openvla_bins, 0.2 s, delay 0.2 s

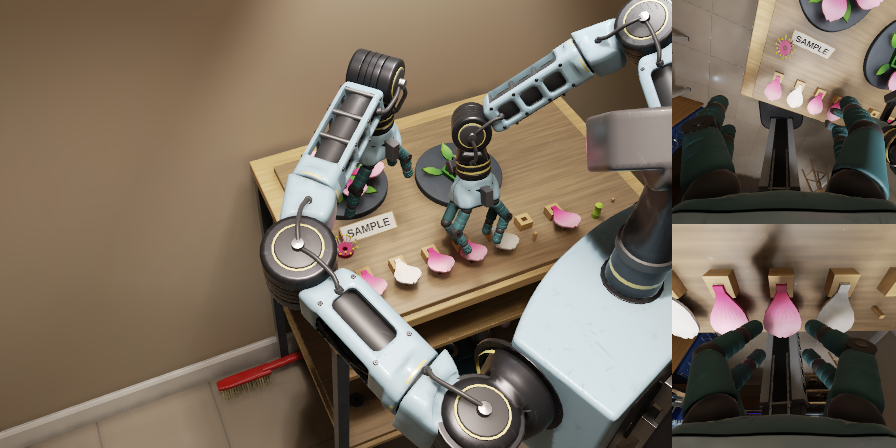R 257 25 1345, 14 84 52, 93 -30 23, 43, tips 19 -30 130, 19 30 131, -19 29 131, -19 -30 131. L 58 -63 1200, 1 65 76, 74 -52 43, 112, tips 19 66 131, 19 -66 131, -19 -66 131, -19 66 131. Base. Camera 1132, -1 -65 -76

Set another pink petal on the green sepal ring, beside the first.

128 128 128 128 128 128 101 128 127 129 128 128 128 128 128 128 128 128 128 128 128 128 128 128 128 255 128 128 128 128 128 128 128 128 128 128 128 128 128 128 128
